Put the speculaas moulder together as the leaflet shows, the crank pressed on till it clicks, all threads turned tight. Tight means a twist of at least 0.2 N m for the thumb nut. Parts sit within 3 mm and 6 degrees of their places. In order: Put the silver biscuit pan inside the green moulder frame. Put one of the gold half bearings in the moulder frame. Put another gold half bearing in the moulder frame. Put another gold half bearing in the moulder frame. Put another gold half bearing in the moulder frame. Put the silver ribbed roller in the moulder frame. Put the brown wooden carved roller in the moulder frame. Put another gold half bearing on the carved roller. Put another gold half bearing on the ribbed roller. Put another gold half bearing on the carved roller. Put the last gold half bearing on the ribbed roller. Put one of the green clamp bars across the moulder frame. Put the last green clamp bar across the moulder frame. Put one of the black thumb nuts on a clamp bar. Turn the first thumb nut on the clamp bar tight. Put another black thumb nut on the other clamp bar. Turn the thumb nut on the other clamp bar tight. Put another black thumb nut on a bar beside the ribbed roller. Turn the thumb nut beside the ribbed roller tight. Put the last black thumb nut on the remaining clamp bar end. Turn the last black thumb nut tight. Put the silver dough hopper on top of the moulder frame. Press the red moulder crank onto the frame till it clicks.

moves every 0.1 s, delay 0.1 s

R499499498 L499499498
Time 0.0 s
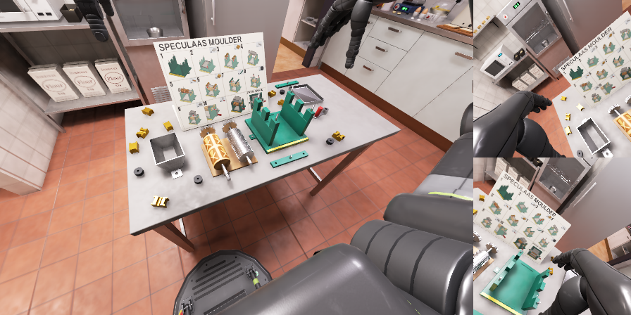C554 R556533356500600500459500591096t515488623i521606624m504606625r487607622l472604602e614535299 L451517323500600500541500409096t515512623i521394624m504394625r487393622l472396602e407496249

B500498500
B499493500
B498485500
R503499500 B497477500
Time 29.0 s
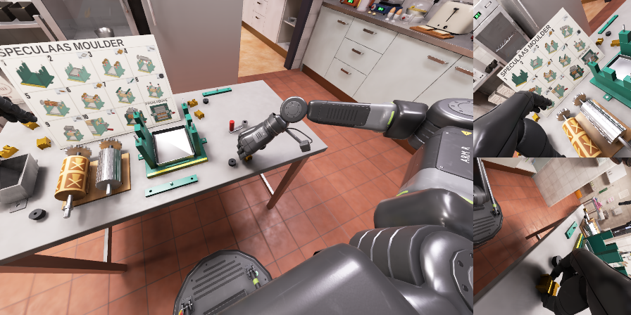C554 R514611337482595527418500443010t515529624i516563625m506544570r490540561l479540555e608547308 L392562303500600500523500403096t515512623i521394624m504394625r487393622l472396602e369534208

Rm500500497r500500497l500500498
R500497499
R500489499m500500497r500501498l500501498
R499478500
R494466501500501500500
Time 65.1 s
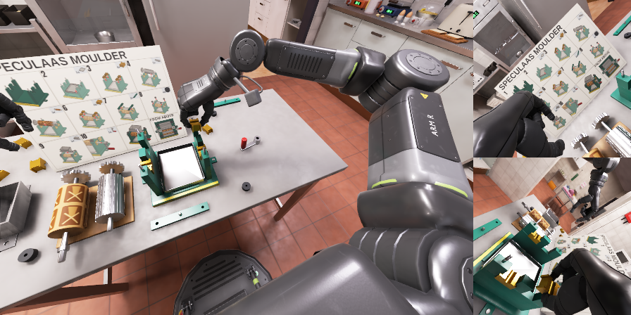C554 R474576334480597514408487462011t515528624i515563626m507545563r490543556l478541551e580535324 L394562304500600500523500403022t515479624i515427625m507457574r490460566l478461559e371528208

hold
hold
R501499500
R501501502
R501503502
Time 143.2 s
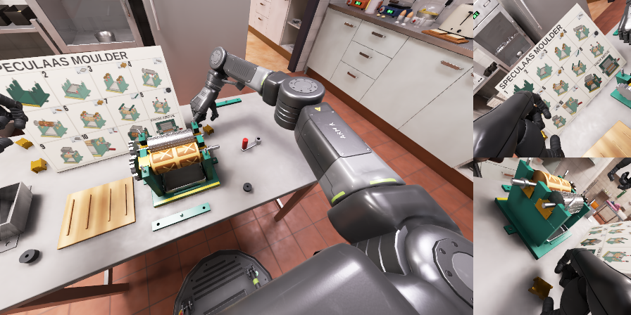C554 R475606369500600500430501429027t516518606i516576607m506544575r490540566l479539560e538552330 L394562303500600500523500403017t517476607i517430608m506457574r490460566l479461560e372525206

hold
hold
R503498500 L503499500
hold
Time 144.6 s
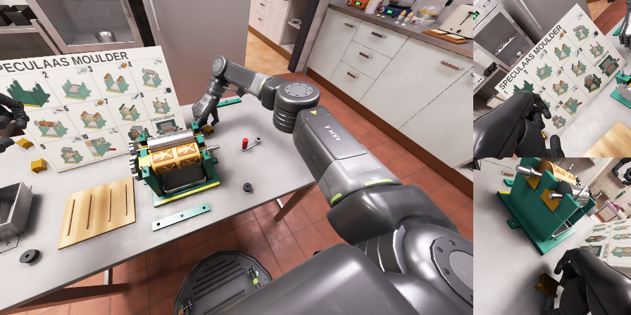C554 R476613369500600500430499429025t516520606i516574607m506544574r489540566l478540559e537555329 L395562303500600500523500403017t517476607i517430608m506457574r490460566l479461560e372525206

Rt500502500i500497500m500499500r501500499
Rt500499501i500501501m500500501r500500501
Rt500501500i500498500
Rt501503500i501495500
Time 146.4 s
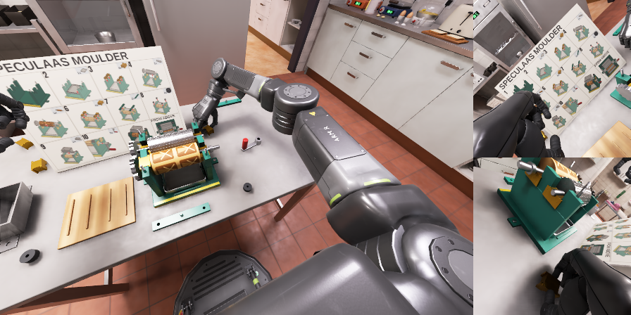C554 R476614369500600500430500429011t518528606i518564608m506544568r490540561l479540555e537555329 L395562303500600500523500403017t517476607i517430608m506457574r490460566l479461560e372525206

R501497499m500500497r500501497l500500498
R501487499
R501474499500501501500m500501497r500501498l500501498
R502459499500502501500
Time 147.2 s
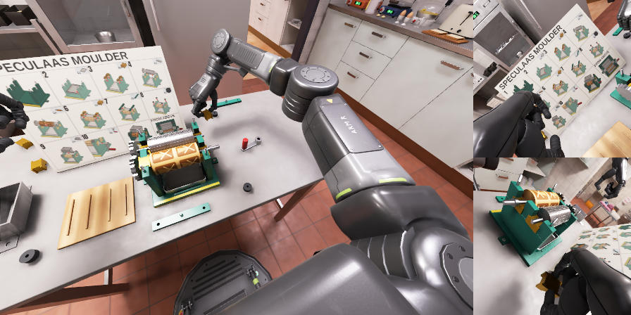C554 R476591368498600500427499431011t518528607i518564608m506545563r490541556l478542551e541546330 L395562303500600500523500403017t517476607i517430608m506457574r490460566l479461560e372525206

R501451476501507504500r500502499e535477499
R501461465500511505500e546482497
R500473457500514507500e553489494
R500484450500515508500e553494492
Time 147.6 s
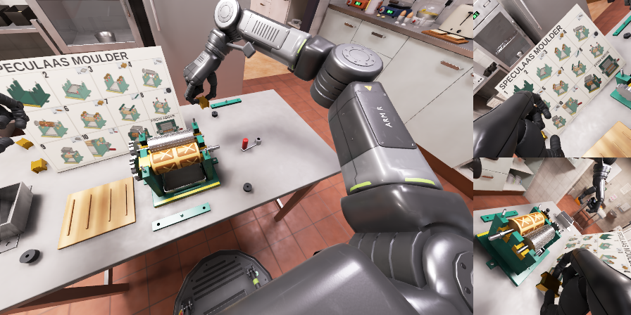C554 R475574358493600502420495441011t518528607i518564608m506545563r490543556l478542551e555536330 L395562303500600500523500403017t517476607i517430608m506457574r490460566l479461560e372525206

R499490448500515508500e548494489
R500502453500512507500e537497490
R500512463500509506500
R500519478500506504500
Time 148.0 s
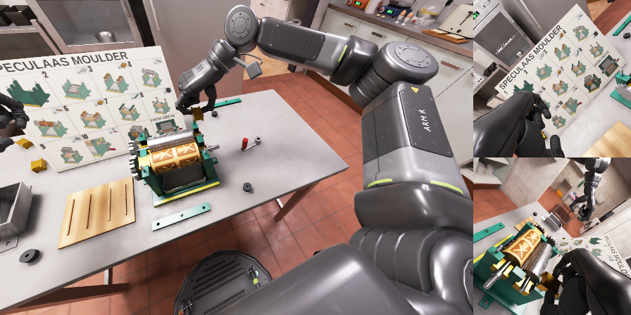C554 R474572339484599505411487456011t518528607i518564608m506545563r490543555l478542551e574533326 L395562304500600500523500403017t517476607i517430608m506457574r490460566l479461560e372525206

R500519491
R501513498
hold
hold
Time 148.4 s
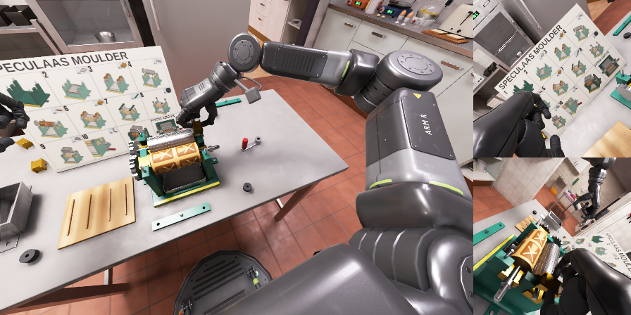C554 R474579335481598505410485460011t518528607i518564608m506545563r490543555l478542551e579536325 L394562304500600500523500403017t517476607i517430608m506457574r490460566l479461560e372525206

hold
hold
R500499500500499499500
R501501501500498498500
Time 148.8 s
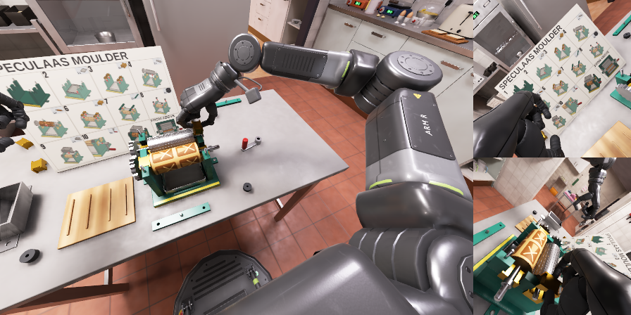C554 R474579335481598506410485460011t518528607i518564608m506545563r490543555l478542551e579536325 L395562304500600500523500403017t517476607i517430608m506457574r490460566l479461560e372525206

R501502501500497498500
R501502501
R501502499
R500501498
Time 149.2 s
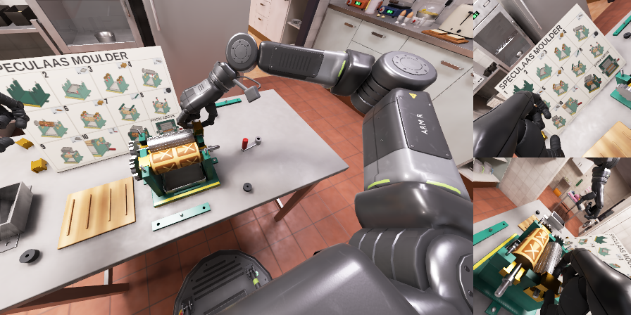C554 R474580336483598505411487457011t518528607i518564608m506545563r490543555l478542551e577536326 L395562304500600500523500403017t517476607i517430608m506457574r490460566l479461560e372525206

R500500497
hold
R500499497
R501500498
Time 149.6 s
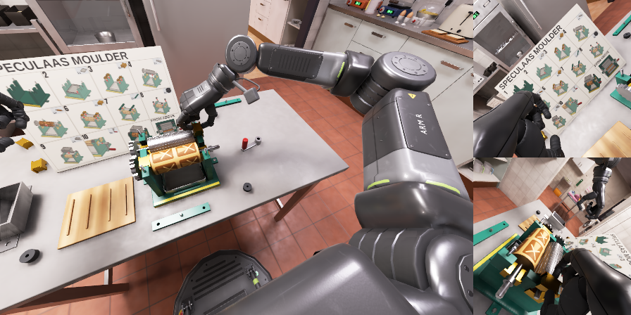C554 R474581335483598505411487457011t518528607i518564608m506545563r490543555l478542551e577536326 L395562304500600500523500403017t517476607i517430608m506457574r490460566l479461560e372525206

R501500498
R501501498
R501501499
R501502499
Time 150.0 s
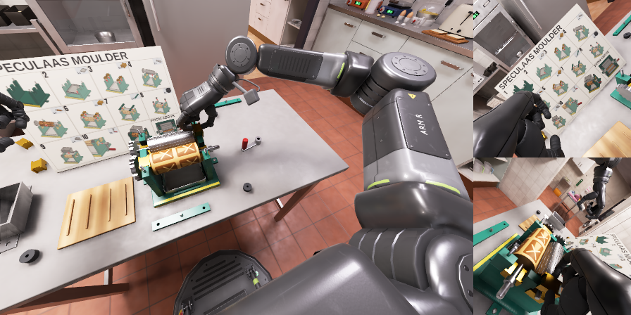C554 R474581335483598505411487457011t517528607i518564608m506545563r490543555l478542551e577537326 L395562304500600500523500403017t517476607i517430608m506457574r490460566l479461560e372525206

R501502499499500498500
R500501500498501494500
R498501501496501490500
R498500500496501488500
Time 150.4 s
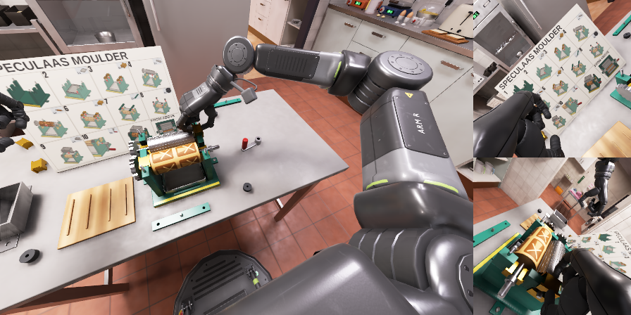C554 R474582335489599503410491458011t517528607i518564608m506545563r490543555l478542551e576536326 L395562303500600500523500403017t517476607i517430608m506457574r490460566l479461560e372525206

R498499500497500489500
hold
hold
hold
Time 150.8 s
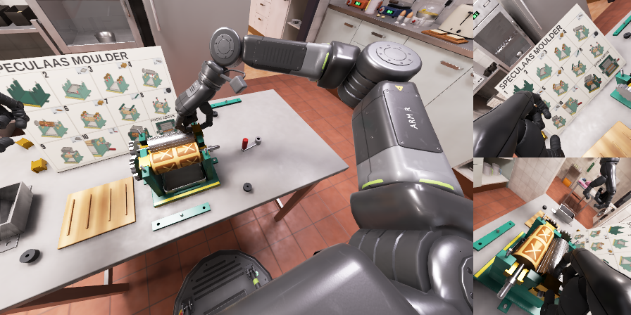C554 R474582335501600499409500458011t518528607i518564608m506545563r490543555l478542551e569533328 L395562304500600500523500403017t517476607i517430608m506457574r490460566l479461560e372525206

hold
hold
hold
hold
hold
hold
hold
hold
hold
hold
hold
Rt499507497
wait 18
Rt499506497i502492496
Rt500502499i501496499
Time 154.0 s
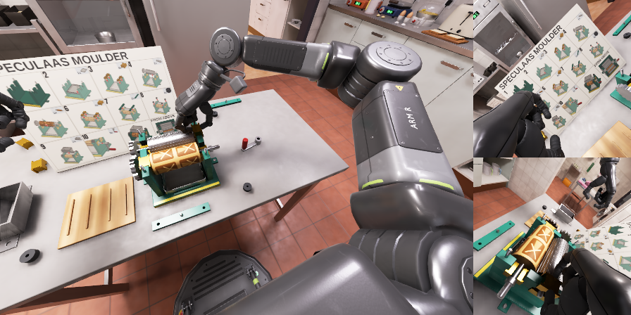C554 R474582335500600499409500458011t517528607i518564608m506545563r490543555l478542551e569533328 L394562304500600500523500403017t517476607i517430608m506457574r490460566l479461560e372525206

Rt500499500i500501500
hold
Rt499498500i499502500
Rt499497499i499503500
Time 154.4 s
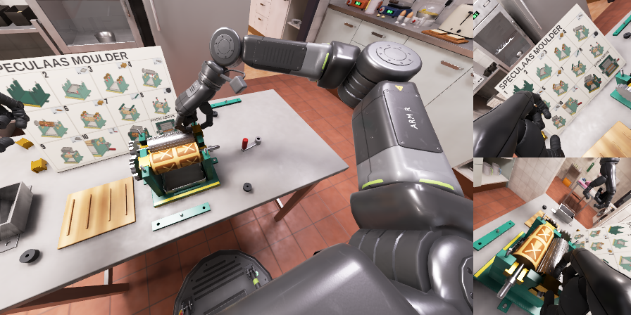C554 R474582335500600499409500458013t517527607i518565607m506545563r490543555l478542551e569533328 L395562304500600500523500403017t517476607i517430608m506457574r490460566l479461560e372525206

Rt499496500i499505500
Rt500498500
Ri499504500
R501495500i499503501e499494499
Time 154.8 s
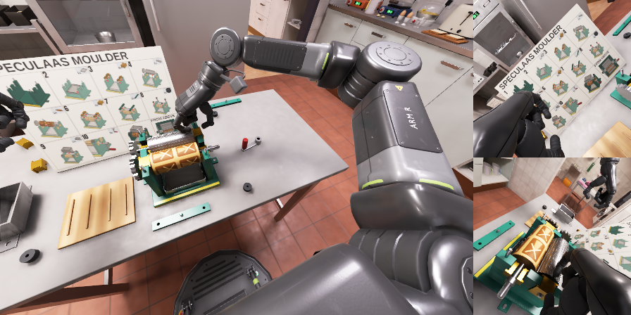C554 R474582335500600499409500458018t517524607i517569607m506545563r490543555l478542551e569533328 L395562304500600500523500403017t517476607i517430608m506457574r490460566l479461560e372525206

R501490500
R501486499i500500501m500499503r500499502l500499501
R501487499i500499500m500499506r500496504l501497503
R501491499m500500506r500499505l500499504
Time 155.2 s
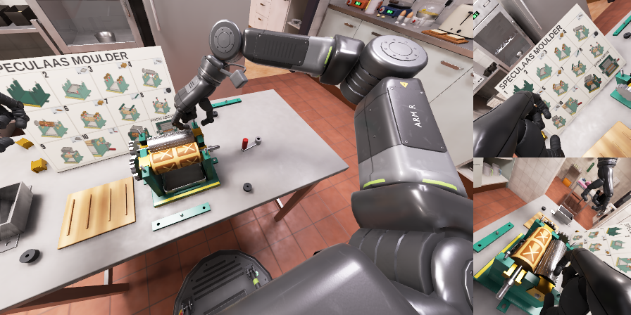C554 R474579335501600499409500458019t517524607i517571608m506544565r490542557l478541551e569531327 L395562304500600500523500403017t517476607i517430608m506457574r490460566l479461560e372525206

Rm500500506r500499503l500499503
Ri500499500m500500505r500501505l501499506
Rm500500504
hold
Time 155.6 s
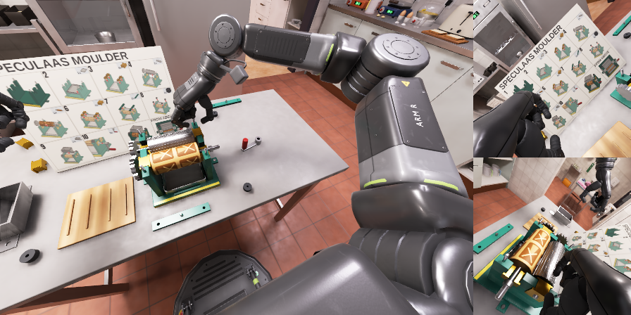C554 R474578335501600499409500458018t517524607i517570608m506544572r490541563l479539557e569530327 L395562304500600500523500403017t517476607i517430608m506457574r490460566l479461560e372525206

R501495500r500500502
R501485500
R500476499r500499501
R500474499r500499501
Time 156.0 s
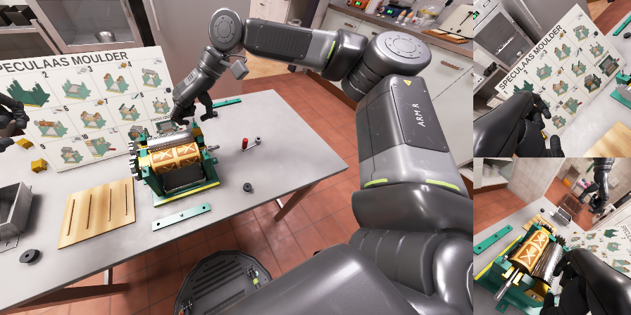C554 R474574335500600499409500458018t517524607i517569608m506544574r490541565l479539559e568530327 L395562304500600500523500403017t517476607i517430608m506457574r490460566l479461560e372525206

R501480499
R501488499
hold
R501499500
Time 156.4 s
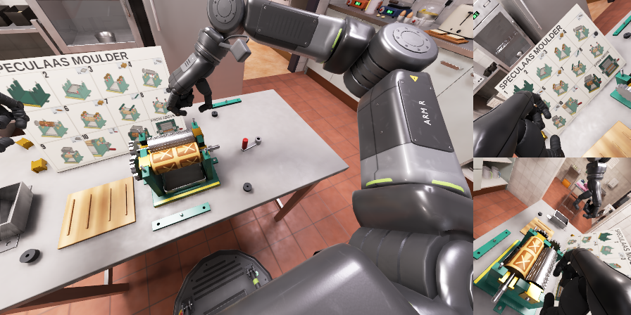C554 R474567335500600499409500458018t517524607i517569608m506544574r490540566l479539559e568527326 L395562304500600500523500403017t517476607i517430608m506457574r490460566l479461560e372525206

hold
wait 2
B502502500
B510508500
B522517500
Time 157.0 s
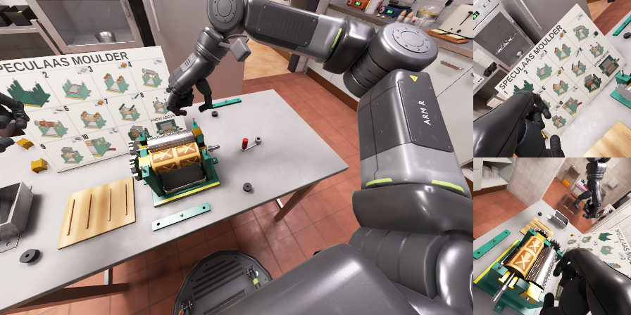C554 R474567335500600499409500458018t517524607i517569608m506544574r490540566l479539559e567527326 L394562304500600500523500403017t517476607i517430608m506457574r490460566l479461560e371525206

B532526500
B539532500
B541534500
B536530500
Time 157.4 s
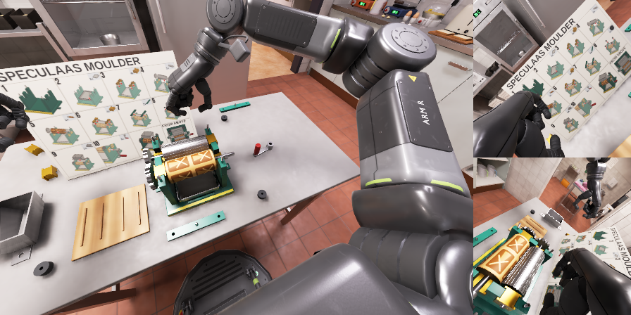C554 R473568336500600499409500458018t517524607i517569608m506544574r490540566l479539559e566527327 L394562304500600500523500403017t517476607i517430608m506457574r490460566l479461560e371525207

R504497497500500500500 B528524499
R506497496 B516513499
hold
R506498498
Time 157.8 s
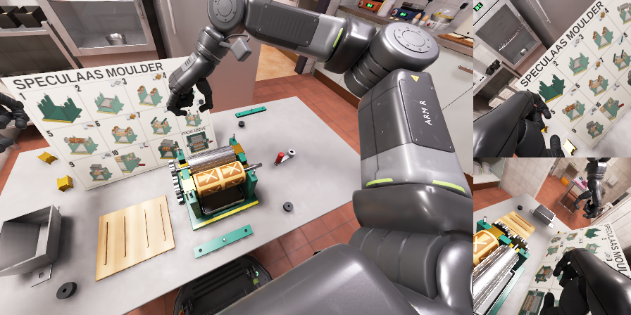C554 R475568335501600499409501458018t517524607i517569608m506544574r490540566l479539559e570527325 L396563303501600500523500403017t517476607i517430608m506457574r490460566l479461560e374525205

hold
L498501501
hold
hold
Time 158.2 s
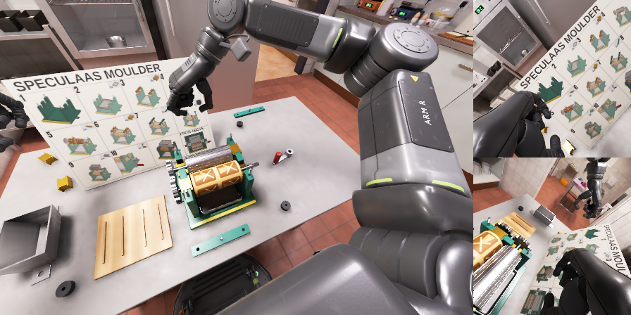C554 R474567335501600499409500458018t517524607i517569608m506544574r490540566l479539559e567527327 L394562304500600500523500403017t517476607i517430608m506457574r490460566l479461560e371525207

hold
hold
hold
hold
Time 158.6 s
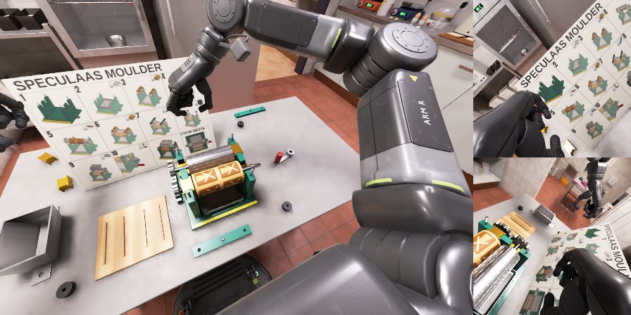C554 R474568335501600499409501458018t517524607i517569608m506544574r490540566l479539559e568527326 L395562304500600500523500403017t517476607i517430608m506457574r490460566l479461560e372525206

hold
R502489500 L491504496500502500500t499505500i499495500
R506480500500501500500 L481509493500505500500t499507500i499494500
R518478503500508500500 L469515489500507500500
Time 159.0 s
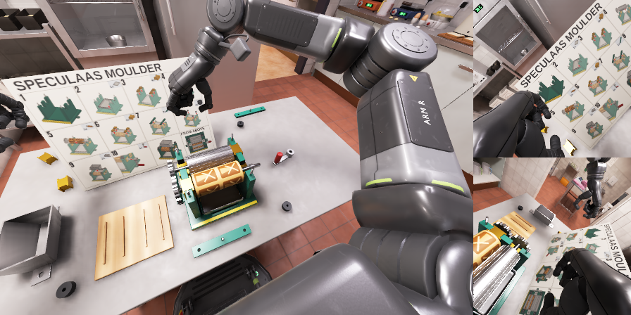C554 R474567335501600499409501458018t517524607i517569608m506544574r490540566l479539559e567527326 L393563303500600500522500402019t517477607i517429608m506457574r490460566l479461560e371526205

R532485506500516500500 L463518487500509500500
R546493510500521500500e548498483 L459521488500510500500
R552498512500523500500e551500479 L458523490500512500500
R554500512500524500500e551504476 L457526493500513500500
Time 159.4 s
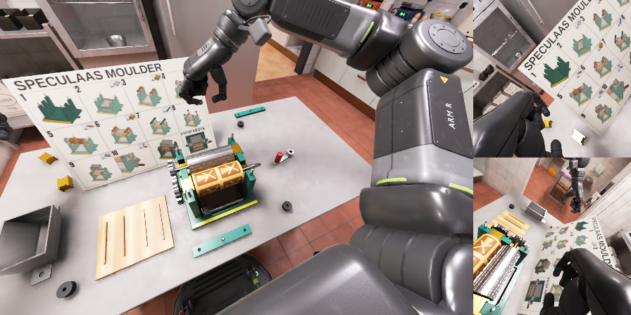C554 R485560338501600499403501475018t517524607i517569608m506544574r490540566l479539559e580525322 L379570299500600500510500401027t516482607i516425608m506457574r490460566l479461560e370534198

R553501512501525500500e547508475 L456528497500514501500
R553501512501525500500e545511473 L458530505500514501500
R553501512500524500500e541513472 L463531514501514501500
R553501512500524500500 L471530525501513500500
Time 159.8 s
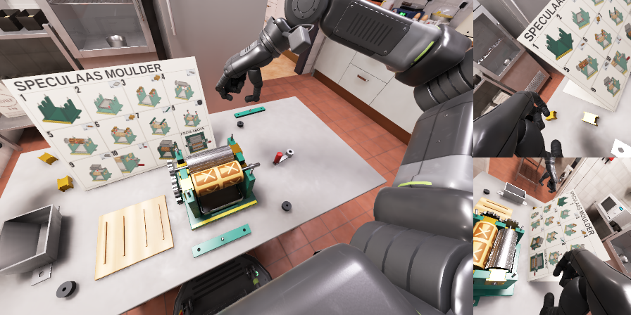C554 R506561343500600500400500510018t517524607i517569608m506544574r490540566l479539559e599528312 L361582298500600499492499400027t516482607i516425608m506457574r490460566l479461560e369539198

R553501512500524499500 L479530533500513501500
R553500512500524499500 L487528540500512501500e505508556
R553500512500524499500 L491526542500512501500e510510560
R554500512500524500500 L493522540501511501500
